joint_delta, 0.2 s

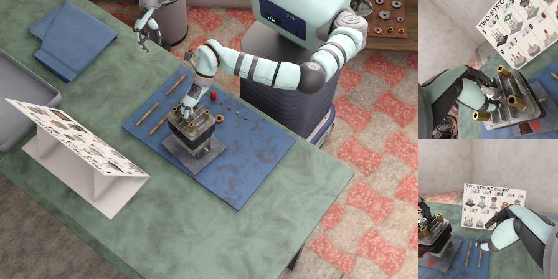R joints 132 97 -98 120 -105 57 -107, 527 -221 314, 19 59 -79, 95 -31 0, 19, tips 13 17 105, 13 61 106, 5 37 62. L joints 118 35 -78 80 105 -103 111, 604 -7 236, 0 -1 -100, -99 -14 0, 33, tips 13 -17 105, 20 -62 105, 5 -62 105. Torso joints 179. Base. Camera 1276 623 1719, -37 -31 -87, -62 79 -2

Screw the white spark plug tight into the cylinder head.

R500499500500499500501501t500501500i500499500m500500500 L560437422415606399713501t500500500i500500500m500501500 B500500500
